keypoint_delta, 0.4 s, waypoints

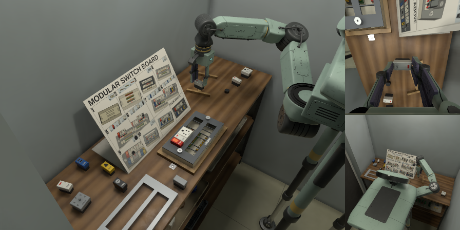R 128 640 902, 0 100 1, -77 0 63, 44. Base. Camera 1566, 1 69 73, 100 -1 0

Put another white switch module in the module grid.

R467501353492499507505499489 B500500500
